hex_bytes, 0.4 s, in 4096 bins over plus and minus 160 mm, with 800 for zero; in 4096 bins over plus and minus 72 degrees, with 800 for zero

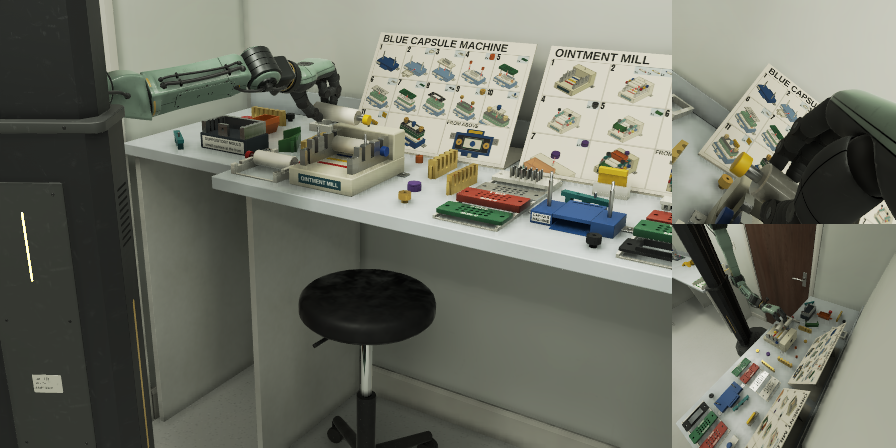R -31 378 1752, 33 82 47, 47 -58 67, 28, tips 20 33 148, 31 79 150, 8 79 149, -14 51 68. Base. Camera 533, 0 35 94, 100 1 0

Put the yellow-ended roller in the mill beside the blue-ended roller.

6B87328B37687FD80CE41800800800800800800800800800800800800800800800
